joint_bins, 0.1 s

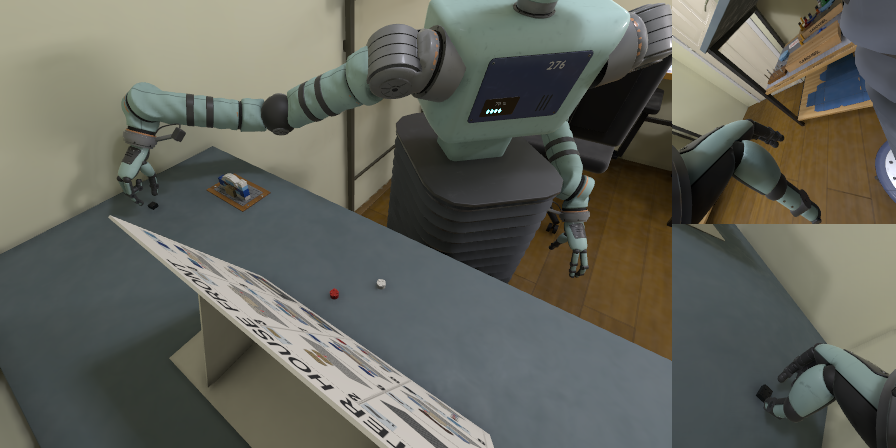R joints -26 47 85 64 97 -95 -15, 43 -799 833, 0 0 -100, 82 -58 0, 15, tips 13 20 104, 13 59 106, 5 37 62. L joints -42 14 -13 120 5 -33 21, 174 250 571, -1 0 -100, -100 0 1, 81, tips 13 10 103, 18 -89 104, 3 -90 105. Torso joints 177. Base. Camera 692 -418 1286, -73 6 -68, 12 99 -4

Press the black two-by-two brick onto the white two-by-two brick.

129 127 127 128 127 129 127 45 128 128 128 128 128 128 128 128 128 128 128 128 128 128 128 128 255 128 128 128 128 128 128 128 128 128 128 128 128 128
